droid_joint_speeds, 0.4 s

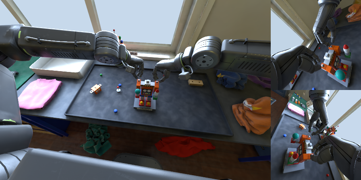R joints 111 47 -106 120 91 -42 21, 457 -49 223, 0 10 -100, 56 83 8, 8, tips 13 29 104, 20 50 105, 5 49 105, -8 34 55, -18 33 50. L joints 111 45 -104 125 72 -53 58, 461 46 229, 1 -11 -99, -83 55 -6, 6, tips 13 -30 105, 20 -48 106, 5 -49 105, -8 -34 56, -18 -33 50. Torso joints 610. Base. Camera 128 10 553, 61 9 -79, 14 -99 0

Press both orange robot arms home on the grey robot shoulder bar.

[0.04, -0.06, -0.02, 0.09, -0.39, -0.21, 0.77, 0.96, 0.000, -0.001, 0.001, 0.000, -0.004, 0.000, 0.001, -0.001, 0.001, 0.000, -0.003, 0.001, 0.000, 0.000, 0.002, -0.01, -0.01, 0.00, 0.00, -0.01, 0.00, 0.01, 0.93, 0.000, 0.000, 0.000, 0.000, 0.000, 0.000, 0.000, 0.000, 0.000, 0.000, 0.000, 0.000, 0.000, 0.000, 0.000, 0.000, 0.000, 0.000, 0.000]
